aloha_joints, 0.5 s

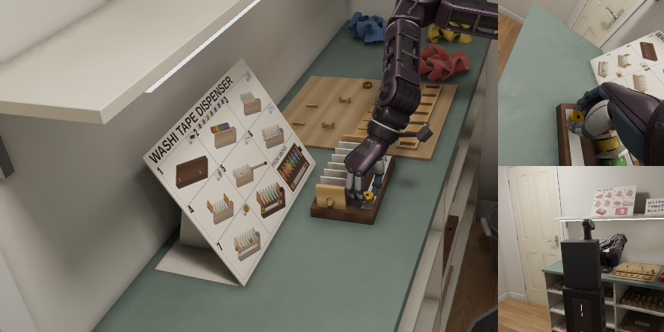R joints 107 7 -114 105 64 -45 70, 450 147 50, -1 1 -100, 71 70 0, 19, tips 12 23 104, 20 53 106, 5 55 105, -8 36 47, -18 35 42. Torso joints 562. Base. Camera 306 1163 785, 30 -79 -53, -95 -27 -14
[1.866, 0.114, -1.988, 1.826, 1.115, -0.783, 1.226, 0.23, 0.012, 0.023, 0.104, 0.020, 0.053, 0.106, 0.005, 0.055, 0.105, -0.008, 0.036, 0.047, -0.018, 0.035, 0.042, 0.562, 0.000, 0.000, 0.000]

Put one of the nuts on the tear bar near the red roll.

[1.850, 0.108, -1.993, 1.812, 1.102, -0.779, 1.226, 0.04, 0.014, 0.039, 0.100, 0.019, 0.045, 0.103, 0.005, 0.050, 0.103, -0.008, 0.036, 0.046, -0.018, 0.034, 0.043, 0.562, 0.000, 0.000, 0.000]
